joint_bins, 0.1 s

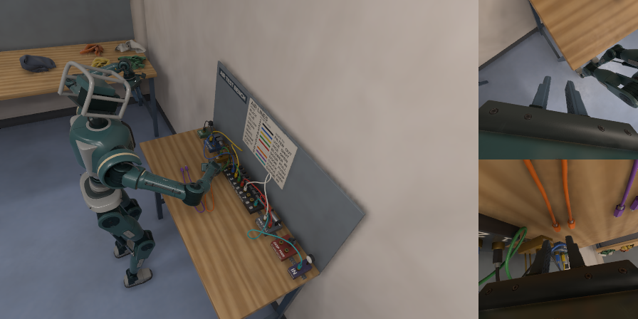R joints 78 42 -103 86 111 -29 141, 550 -98 67, 28 65 -71, -91 41 1, 27. L joints 108 102 -84 121 -73 97 155, 312 415 283, 19 -22 -96, -73 -68 1, 27. Torso joints 465. Base. Camera -53 -1132 1344, 44 56 -70, 85 -51 13

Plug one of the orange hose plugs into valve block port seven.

124 120 129 119 128 130 127 63 128 128 128 128 128 128 128 63 128 128 128 128
